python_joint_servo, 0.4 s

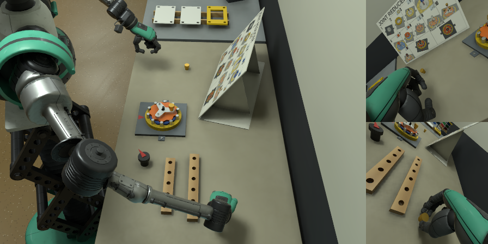R joints 58 75 -89 63 144 -55 -98, 412 -491 27, 0 3 -100, 53 85 2, 15, tips 15 31 125, 24 61 126, 6 62 126, -10 40 66, -22 39 59. L joints 86 83 -114 127 43 -37 45, 396 258 100, 1 0 -100, -94 34 -1, 11, tips 17 -28 106, 17 -66 108, 6 -44 74, -10 -40 66, -21 -39 59. Torso joints 363. Base. Camera 141 -1041 1051, 21 67 -72, 95 -30 0
right.servo_j([1.008, 1.314, -1.552, 1.105, 2.507, -0.963, -1.719])
right.gripper.move(0.015)
right.move_thumb(0.015, 0.031, 0.125)
right.move_index(0.024, 0.061, 0.126)
right.move_middle(0.006, 0.062, 0.126)
right.move_ring(-0.010, 0.040, 0.066)
right.move_little(-0.022, 0.039, 0.059)
left.servo_j([1.503, 1.455, -1.984, 2.208, 0.756, -0.638, 0.793])
left.gripper.move(0.011)
left.move_thumb(0.017, -0.028, 0.106)
left.move_index(0.017, -0.066, 0.108)
left.move_middle(0.006, -0.044, 0.074)
left.move_ring(-0.010, -0.040, 0.066)
left.move_little(-0.021, -0.039, 0.059)
torso.move(0.363)
base.move(0.000, 0.000, 0.000)

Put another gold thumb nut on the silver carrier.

right.servo_j([1.012, 1.319, -1.551, 1.112, 2.502, -0.965, -1.713])
right.gripper.move(0.000)
right.move_thumb(0.016, 0.046, 0.121)
right.move_index(0.023, 0.056, 0.124)
right.move_middle(0.006, 0.056, 0.124)
right.move_ring(-0.010, 0.040, 0.061)
right.move_little(-0.021, 0.039, 0.056)
left.move_thumb(0.018, -0.028, 0.106)
left.move_index(0.018, -0.066, 0.107)
